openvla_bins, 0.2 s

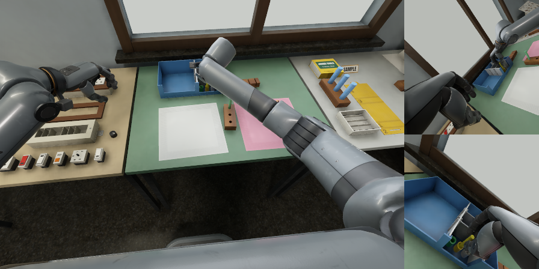R 23 -244 777, -3 48 88, -12 -87 47, 13, tips 17 32 123, 25 62 124, 6 61 124, -13 42 61. L -284 -130 550, 13 28 95, -36 91 -22, 30, tips 17 -23 124, 26 -70 125, 6 -70 124, -13 -41 67. Base. Camera 1363, 0 -56 -83

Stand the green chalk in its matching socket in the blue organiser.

128 128 128 128 128 128 34 128 128 128 128 127 128 128 128 128 128 128 130 128 128 128 128 128 128 80 128 128 128 128 128 128 128 128 128 128 128 128 128 128 128
